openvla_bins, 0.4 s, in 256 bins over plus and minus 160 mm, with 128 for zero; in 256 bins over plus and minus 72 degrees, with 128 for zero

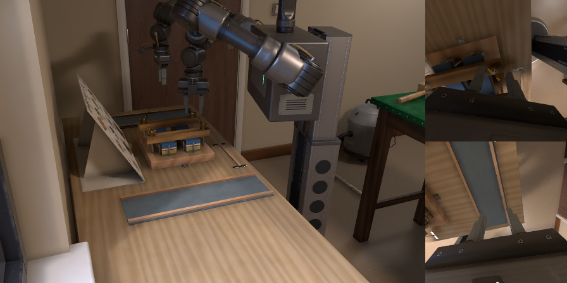R -222 -270 1761, -2 91 41, -34 -40 85, 44. L -72 -119 1527, -1 91 42, 100 5 -8, 44. Base. Camera 661, 2 -91 -42

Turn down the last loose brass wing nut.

128 128 128 128 128 128 102 155 126 135 128 124 126 101 128 128 128
